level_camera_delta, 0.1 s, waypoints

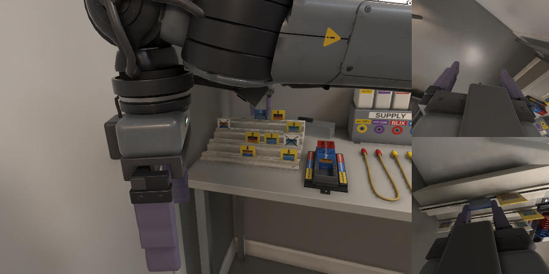R 197 281 1034, 0 100 0, 93 0 -38, 49. L -48 176 240, 0 100 0, 2 0 100, 94. Base. Camera 397, -2 34 94, 100 6 0

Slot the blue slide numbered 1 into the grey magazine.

R501478497500500500497 B500500500
